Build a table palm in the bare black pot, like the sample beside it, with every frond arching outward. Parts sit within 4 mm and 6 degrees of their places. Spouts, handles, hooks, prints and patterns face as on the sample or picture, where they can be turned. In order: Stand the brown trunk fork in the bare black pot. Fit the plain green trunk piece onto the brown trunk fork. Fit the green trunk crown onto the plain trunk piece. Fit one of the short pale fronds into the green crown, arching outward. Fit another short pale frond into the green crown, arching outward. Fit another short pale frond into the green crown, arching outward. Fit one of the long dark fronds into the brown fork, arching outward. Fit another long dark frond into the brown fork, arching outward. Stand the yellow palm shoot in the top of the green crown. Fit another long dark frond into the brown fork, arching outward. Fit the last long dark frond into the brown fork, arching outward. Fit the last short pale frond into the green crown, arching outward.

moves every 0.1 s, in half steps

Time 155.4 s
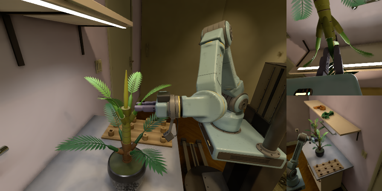C523 R495548343403514518482502402011e572496396

hold
R500500500500496500500
R500500500500492500500
R501500502499492498500
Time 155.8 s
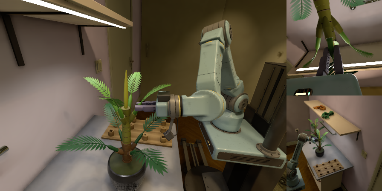C523 R495548343402514515485502401011e572495397

R500500500499494498500
hold
hold
R500500500498506501500
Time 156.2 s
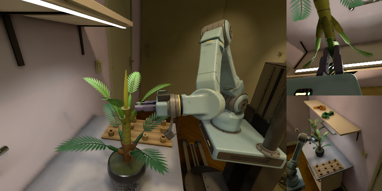C523 R495548343402515514486502401011e572494398

R499500503498510501500
R501500502500508500500
hold
R500500500
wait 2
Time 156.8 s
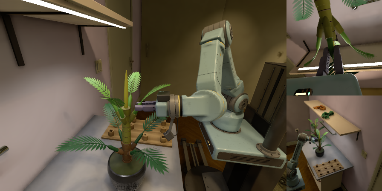C523 R495548343403515518482502402011e572495396

hold
R497502499
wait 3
R500502500500500500540
hold
hold
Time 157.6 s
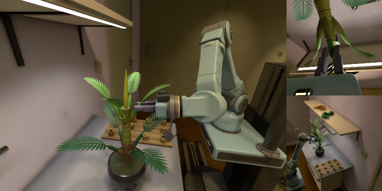C523 R495548343403515518482502402020e572495396

hold
hold
hold
R503498497
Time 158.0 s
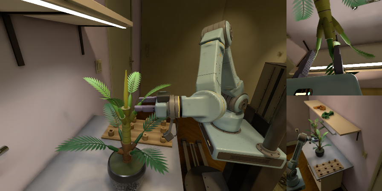C523 R495548343403515518482502402051e572495396

R508498493
R520496490
R535494491e513492495
R556494495e525484497
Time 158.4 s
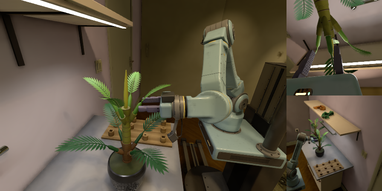C523 R499547341403515518482502402051e574494395

R577496504e540474499
R592496520e553466505
R597498535e561462513
R601498544
